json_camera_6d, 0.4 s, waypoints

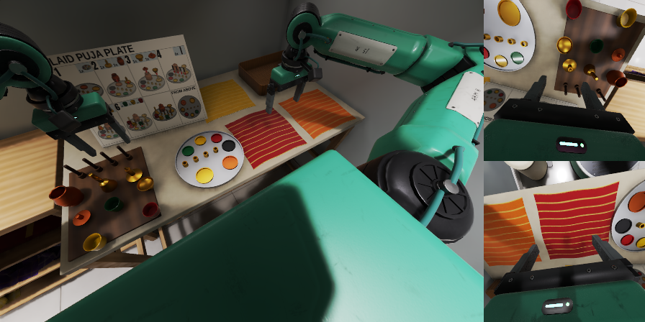R 140 -195 545, 0 54 84, -85 44 -29, 110. L -342 -43 414, 0 54 84, -86 43 -28, 72. Base. Head -32 57. Camera 1260, 0 -54 -84
{"right": {"position": [0.140, -0.195, 0.545], "rotation": [0.527, 0.714, -0.461, -0.850, 0.441, -0.288], "gripper": 0.110}, "left": {"position": [-0.342, -0.043, 0.414], "rotation": [0.518, 0.722, -0.459, -0.855, 0.434, -0.282], "gripper": 0.072}, "base": [0.000, 0.000, 0.000], "head": [-0.555, 0.996]}

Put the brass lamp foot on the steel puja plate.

{"right": {"position": [0.140, -0.196, 0.546], "rotation": [0.527, 0.715, -0.461, -0.850, 0.441, -0.288], "gripper": 0.110}, "left": {"position": [-0.365, -0.029, 0.412], "rotation": [0.520, 0.719, -0.460, -0.854, 0.437, -0.283], "gripper": 0.072}, "base": [0.000, 0.000, 0.000], "head": [-0.555, 0.996]}
